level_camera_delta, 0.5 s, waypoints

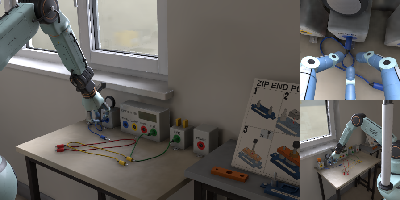R -240 586 1619, 16 86 48, 49 35 -79, 24, tips 0 -21 146, 17 11 146, -16 11 146. Base. Camera 653, -1 30 95, 100 3 0

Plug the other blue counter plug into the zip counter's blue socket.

R506495448479589490503t500499500i501500500m498500501
